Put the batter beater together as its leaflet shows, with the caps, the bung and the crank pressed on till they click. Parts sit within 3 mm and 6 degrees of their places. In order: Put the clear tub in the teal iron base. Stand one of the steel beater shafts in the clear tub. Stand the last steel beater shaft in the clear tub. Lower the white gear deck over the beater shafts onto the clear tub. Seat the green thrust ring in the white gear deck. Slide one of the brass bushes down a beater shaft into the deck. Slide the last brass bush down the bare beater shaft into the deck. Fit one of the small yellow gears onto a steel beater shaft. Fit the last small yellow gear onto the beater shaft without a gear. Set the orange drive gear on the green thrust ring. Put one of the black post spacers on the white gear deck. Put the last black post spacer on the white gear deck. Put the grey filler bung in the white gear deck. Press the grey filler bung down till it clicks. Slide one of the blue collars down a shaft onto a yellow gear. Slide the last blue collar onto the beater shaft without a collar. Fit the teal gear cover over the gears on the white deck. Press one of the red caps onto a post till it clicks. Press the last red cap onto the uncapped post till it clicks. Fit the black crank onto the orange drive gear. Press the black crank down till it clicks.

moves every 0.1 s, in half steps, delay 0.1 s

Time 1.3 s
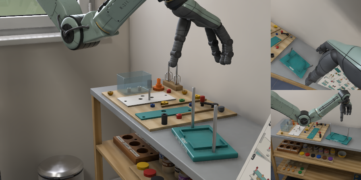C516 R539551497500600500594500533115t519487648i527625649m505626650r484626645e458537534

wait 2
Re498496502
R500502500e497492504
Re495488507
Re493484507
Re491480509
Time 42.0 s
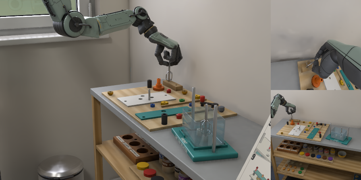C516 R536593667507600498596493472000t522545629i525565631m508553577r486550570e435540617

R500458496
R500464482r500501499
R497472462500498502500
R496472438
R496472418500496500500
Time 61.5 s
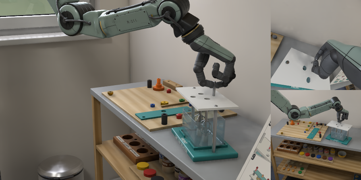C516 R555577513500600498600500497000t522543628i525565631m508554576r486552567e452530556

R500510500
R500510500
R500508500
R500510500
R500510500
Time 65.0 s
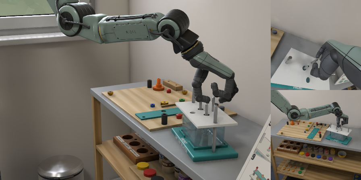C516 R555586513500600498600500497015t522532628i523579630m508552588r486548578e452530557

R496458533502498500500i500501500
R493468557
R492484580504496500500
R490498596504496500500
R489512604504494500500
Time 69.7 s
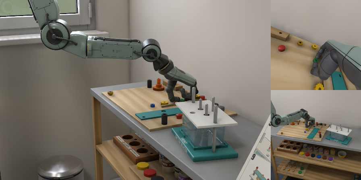C516 R544617608504599511599495512006t523537628i524572630m508552585r486548575e428547590

Rm500500496r500500497
Ri500496498m500500496r500501497
R500500500
R500494498m500500496r500501497
R501484494
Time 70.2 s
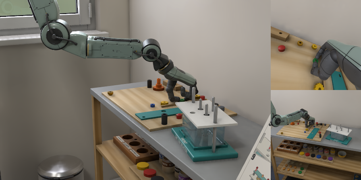C516 R544617608504599511599495512006t522537628i524571630m508552580r486549571e428547590

R503472477m500501497r500501497
R505464459500502500500
R507456439
R509450422500502500500m500501499r500502499
R512448414500504500500
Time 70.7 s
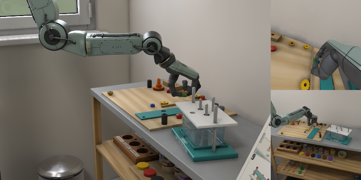C516 R546606595505599511599494511006t522537628i524571630m508553576r486551568e428547587

R513450410
R511452408
R511452406498502502500
R511454406498504502500
R511454406500504500500
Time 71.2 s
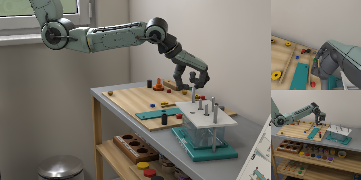C516 R549593570505599511600495508007t522537628i524571630m508554576r486552567e434544580

R512456404500504500500
R512458404
R510460404
R510462402498504500500
R512466400
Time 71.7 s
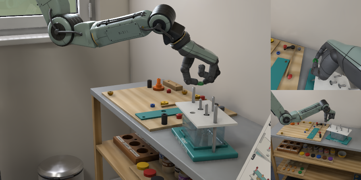C516 R552581543505599511600494505007t522537628i524571630m508554576r486552567e443539568

R512468400500504500500
R510474404500504500500
R509486410
R509500426498502500500
R505512445
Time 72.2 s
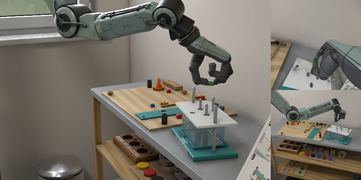C516 R555576519505599511600494503007t522537628i524571630m508554576r486552567e450531556

R502518469498502500500
R501518490
R500510498
hold
R500500500
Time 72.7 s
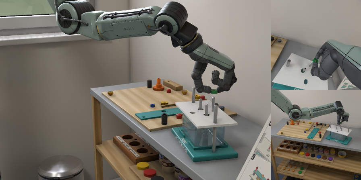C516 R555580513505599510600495502007t522537628i524571630m508554576r486552567e452528552

hold
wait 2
R500502502
R500504502
R500508502
R500508500
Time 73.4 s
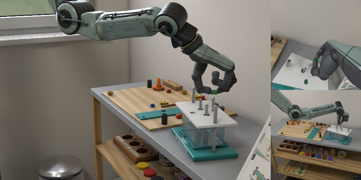C516 R555581513505599510600495502007t522537628i524571630m508554576r486552567e452528552

R500508500
R500506500
R500504500
R500506500
R500506500
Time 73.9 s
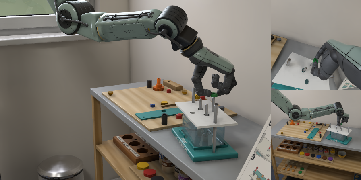C516 R555583513505599510600495502007t522537628i524571630m508554576r486552567e452528552

R500506500
R500506500
R500508500
R500508500
R500510500
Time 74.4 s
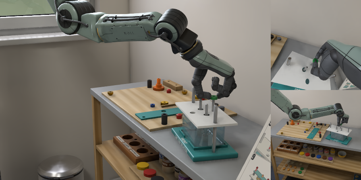C516 R555585513505599510600495502007t522537628i524571630m508554576r486552567e452528552

R500510500
R500510500
R500510500
R500510500
R500510500
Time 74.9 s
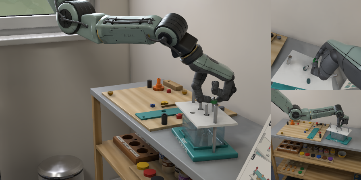C516 R555588513505599510600495502007t522537628i524571630m508554576r486552567e452528552

R500510500
R500510500
R498510500
R498510502
R500510502
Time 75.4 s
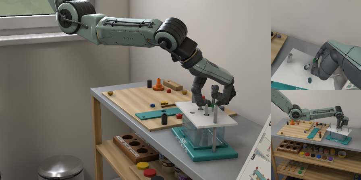C516 R555591513505599510600495502007t522537628i524571630m508554576r486552567e452528552

R500510500
R500510500
R500510500
R500510500
R500508500
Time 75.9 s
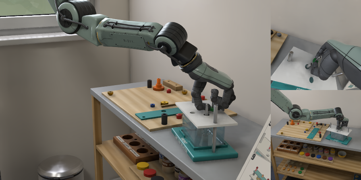C516 R555593513505599510600495502007t522537628i524571630m508554576r486552567e453528552

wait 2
Rt500502499
Rt500501500i500499500
Rt500499500i500501500
hold
Rt500499500i500501500
Rt500498500i500501500
Rt500496500i499503500
Rt500494501i499507499m500499504r500498503
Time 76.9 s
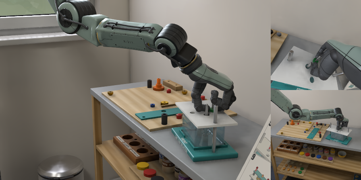C516 R555594513505599510600495502010t522535628i524574631m508554576r486552567e453528552

Rt500495501i499506500m500499507r500497507
Rt500496501m500500507r500497508
R500500500m500500507r500498507
R500492500m500500506r500500505
R500480500m500499505r500500504
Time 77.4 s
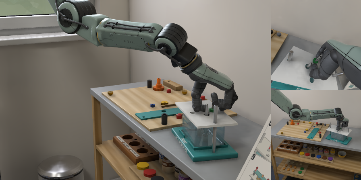C516 R555593513505599510600495502018t522529629i523580631m508553586r486548577e453528552

R500462500t500502500
R500450500t500503500
R500458500t500504500
R500472500
R500488500
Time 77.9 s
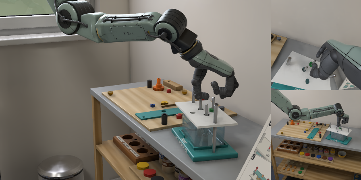C516 R555583513505599510600495502015t522533629i523580631m508552589r486548580e452528552

R500496500m500500501
hold
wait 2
Rt500497504i499504506
Rt500485515i497518516
Rt500472520i497534518
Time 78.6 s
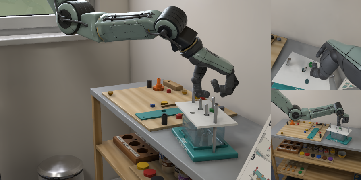C516 R555583513505599510600495502022t522529635i521587639m508552590r486548580e452528552

Rt499461513i499534510
Rt498471504i500524501
Rt497484499i500511498
Rt498493498
Rt499497499
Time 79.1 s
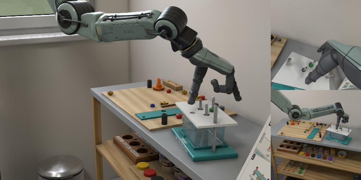C516 R555583513505599510600495502080t520489648i520623649m508552590r486548580e452528552

R500498500t500502501i500498501
R500490502t500506501i500496501
R501482506t500510501i500493500
R498472518t500511500i500491500
R498462534500498500500t500508500i500490499
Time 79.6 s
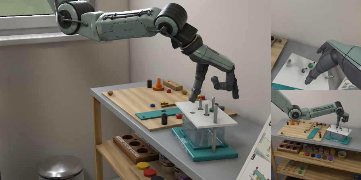C516 R555579515505599510600494502067t519497650i520614650m508552590r486548580e452529553

R497466559498494500500t500506499i500490500
R496476581498494502500t500504499i500490500
R496492597498494502500t500507499i500490500
R496500601498492502500t500509500i500490500
R497508603498492502500t500510500i500489500
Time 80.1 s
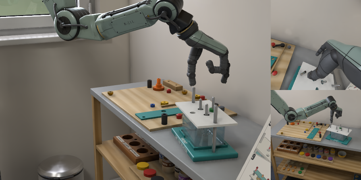C516 R554574537504600508600496508048t519508649i520598650m508552590r486548580e447536564

R496512601498492502500t500511500i500489500
R494518601500492502500t500510500i500489500
R496520601500492500500t500510500i500494500
R496522601498492500500t500510500i500496500
R494524601498494502500t500510500i500496500
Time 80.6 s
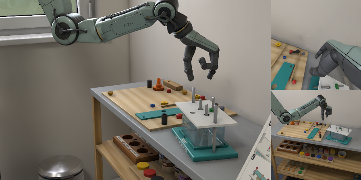C516 R553579565502600506599497515025t519524649i520584650m508552590r486548580e442541577

R494526601498494502500t501508498i501489498m500500499r500500499
R496528599498492500500t500499500i500499500m499500500r501500500
R496530599498492500500t500500501i500501500r500500501
R496530599498492500500t501506499i501495499m500500499r500500499
R494530599498492500500t502524494i503478494m500500496r500500497
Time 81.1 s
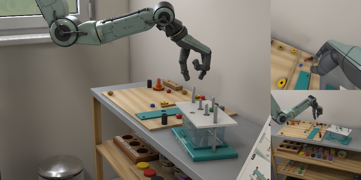C516 R552586593501600503598499522016t520530649i521579649m508552589r487548580e438543586

R494532597500494500500t500503499i500501500m500501500r499500500
R496534597500494500500t499493502i498510503m500500502r500500501
R496536595498492500500r500500502
R495536593498492500500
R495536587498494498500
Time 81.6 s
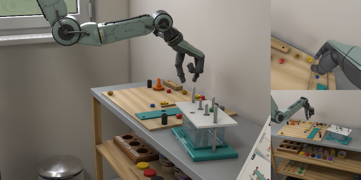C516 R550596619499600501596500528016t520532649i520580651m508552590r487548580e438543594

R497532573500494498500
R497528557500496500500
R498520536500498500500
R498514520
R499506508
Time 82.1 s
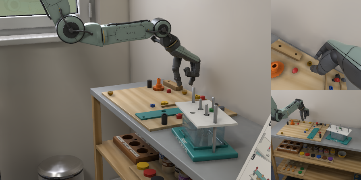C516 R550603633500600500595500531017t519531649i520581651m508552590r487548580e439542599

hold
hold
hold
hold
R500508500
R500516500
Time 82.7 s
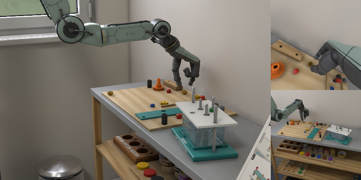C516 R549604634500600500595500531017t519531649i520581651m508552590r487548580e439542599

R500526500
R502532498
R500530498
R500520500
R500510500
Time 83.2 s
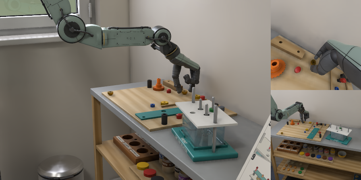C516 R550611633500600500595500531017t519531649i520581651m508552590r487548580e440542599

hold
R498500500
Rt500503500i501496500
Rt500506500i501493500
Rt500506500i501493500
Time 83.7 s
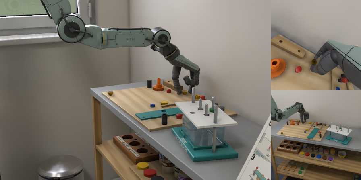C516 R550611633500600500595500531014t520532649i521579651m508552590r487548580e440542599

Rt500505500i501493500
R500500500t500500499i501493500
Rt500504499i500494498m500500499
Rt501508498i501492497m500500497r500500497
Rt501513497i501491496m500499496r500500496
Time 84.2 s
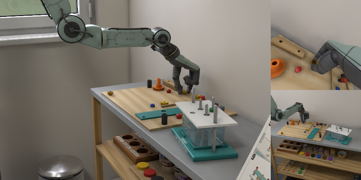C516 R550612633500600500595500531008t519535649i521572650m508552589r487548579e440542599

Rm500500496
Ri502490497m500500496r500500496
Ri502489497m500500496
Rm500500496r500500497
Rm500500496r500501497
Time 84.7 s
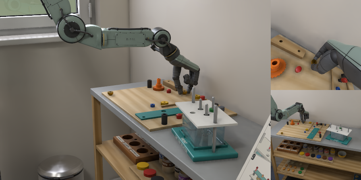C516 R550612633500600500595500531007t519536649i522573650m508552582r487548573e440542599

R500498500
R500492498m500500496r500501497
R499482492
R499474476t502511497m500501497r500501497
R501468456
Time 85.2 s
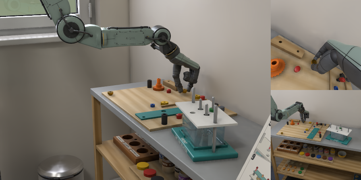C516 R549608631500600500595500531007t519536649i522573650m508553577r487550569e439543598

R500460432
R498456416m500501499r500501499
R496456406
R498456402
R500456399
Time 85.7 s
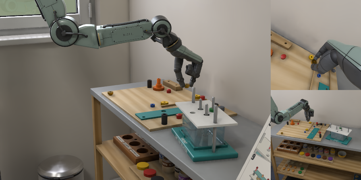C516 R549596608501600500595499531008t520537648i522573650m508554575r487551567e436544590

R498458400
R498460400
R498462398
R500462397
R500462397
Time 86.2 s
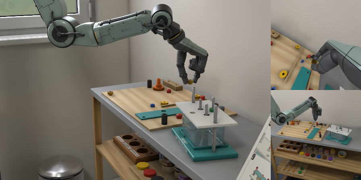C516 R548585580501600500595499531008t520537648i522573650m508554575r487551567e438543582

R498464398
R497464396
R497468396
R499468395
R497472396
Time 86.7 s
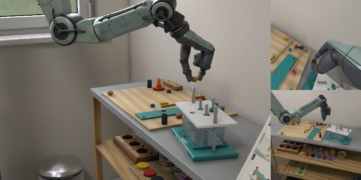C516 R548576551500600501595500531008t520537648i522573650m508554575r487551567e444539570

R497474396
R498482398
R498488400
R498498416
R498510434
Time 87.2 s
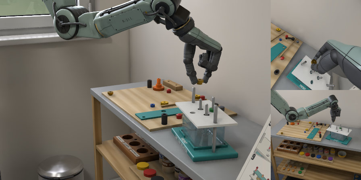C516 R547572524500600501595500531008t520537648i522573650m508554575r487551567e450532556

R499518462
R500518486
R500510498
hold
hold
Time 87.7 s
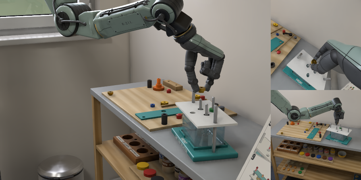C516 R547575519500600500595500531008t520537648i522573650m508554575r487551567e450530553

hold
hold
R500502500
R500506500
R500510500
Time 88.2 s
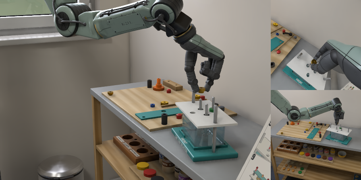C516 R547576518500600500595500531008t520537648i522573650m508554575r487551567e450530554

R500510500
R498510500
R498510500
R500510500
R500506502
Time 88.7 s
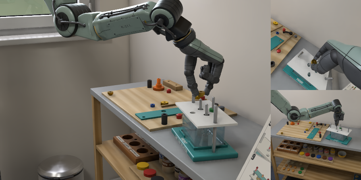C516 R547579518500600500595500531008t520537648i522573650m508554575r487551567e450530554

R500506502
R500506500
R500506500
R500504500
R500506500
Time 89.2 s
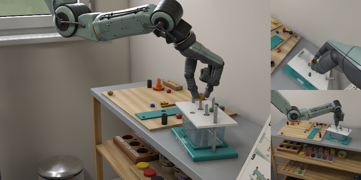C516 R547581519500600500595500531008t520537648i522573650m508554575r487551567e450531554

R500508500
R498510500
R498510500
R500510500t503511498
R500510500
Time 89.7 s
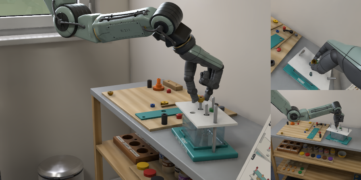C516 R547583518500600500595500531008t520537649i522573650m508554575r487551567e449531554

R500510502
R500510502
R500508500
R500508500
R500510500
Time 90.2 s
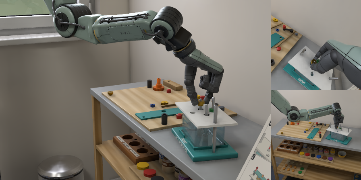C516 R547586519500600500595500531008t521537649i522573650m508554575r487551567e449531554

R500510500
R500510500
R500510500t500511497
hold
R500502500
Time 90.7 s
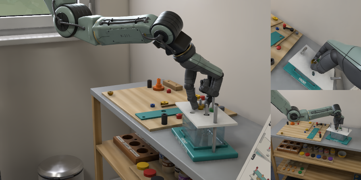C516 R547589518500600500595500531008t521537649i522573650m508554575r487551567e449531554

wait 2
Rt501505499i501494499
Rt501500500i500499500
Rt500499500i500501500
R500502502
Rt500500499i500502500
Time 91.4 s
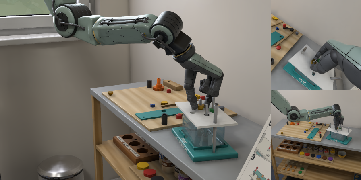C516 R547589518500600500595500531010t520534649i522573651m508554575r487551567e449531554

Rt500499500
Rt500496500i499506500m500500501r500500501
Rt499495500i498509500m500500502r500498506
Rt499497500i498509500m500498508r500497508
Rt500501500i499507500m500499505r500497508
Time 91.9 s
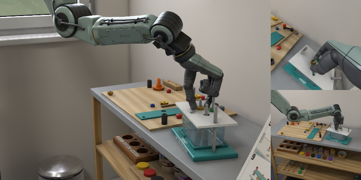C516 R547589519500600500595500531018t520530649i521579650m508554577r487550571e449531554

R500496500t500502500m500499508r500499506
R500486500m500500506r500500504
R499468504i500499500m500500506
R495450511500502500500i500497500r500500502
R487444526500506500500m500500502
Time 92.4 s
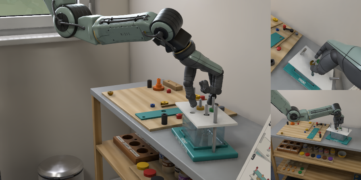C516 R546584519500600500595500531018t520532649i520584650m508552588r487548579e449532555

R478450547500512500500t500499500i500498500
R468462568500518500500
R460476584500522502500
R453490594500522502500
R449500597500524502500
